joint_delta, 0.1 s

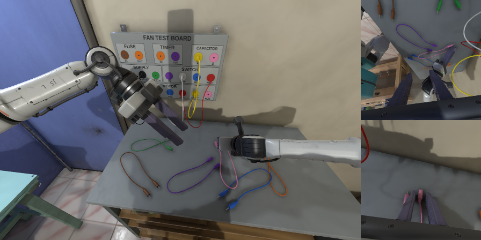R joints 83 48 -109 112 -153 61 90, 574 -211 18, 70 -2 -71, -2 -100 1, 29. L joints 84 37 -71 98 -61 73 133, 425 0 223, -19 -69 -70, 97 -26 0, 49. Torso joints 303. Base. Head 0 40. Camera 155 0 502, 77 0 -64, 0 -100 0

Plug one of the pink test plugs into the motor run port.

R498497495494494495506500 L498500499500499499498500 T502 B500500500
